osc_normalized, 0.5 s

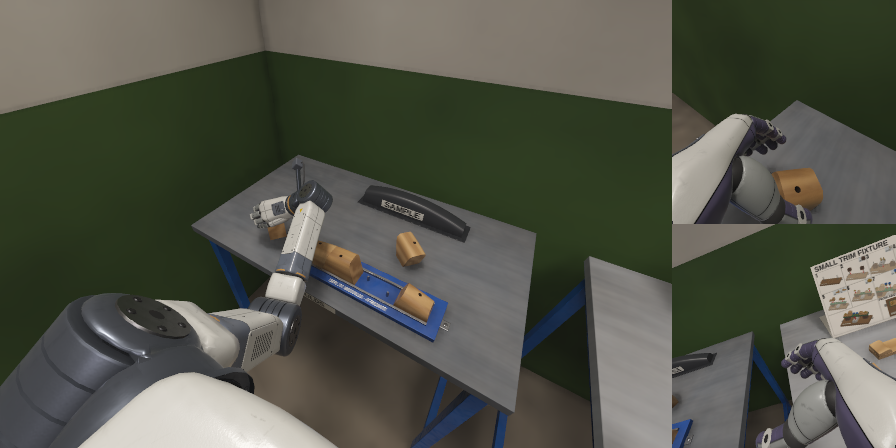R 469 -357 1129, 28 77 -57, 94 -34 0, 82, tips 15 -1 125, 21 95 126, 4 95 125, -12 96 122, -28 96 106. L 519 610 989, 39 60 -70, 84 -55 0, 82, tips 15 2 125, 21 -95 126, 4 -95 125, -12 -96 122, -28 -97 106. Base. Camera 116 50 1534, 59 45 -68, 60 -80 0

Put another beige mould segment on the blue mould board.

[0.000, 0.000, 0.000, 0.000, 0.000, 0.000, -0.70, 0.000, 0.000, 0.000, 0.000, 0.000, 0.000, 0.000, 0.000, 0.000, 0.000, 0.000, 0.000, 0.000, 0.000, 0.000, 0.089, 0.127, -0.327, -0.008, 0.011, 0.000, -0.17, 0.000, -0.085, 0.000, 0.000, 0.082, 0.000, 0.000, 0.097, 0.000, -0.001, 0.088, 0.001, 0.000, 0.071, 0.021, 0.000, 0.000, 0.000]
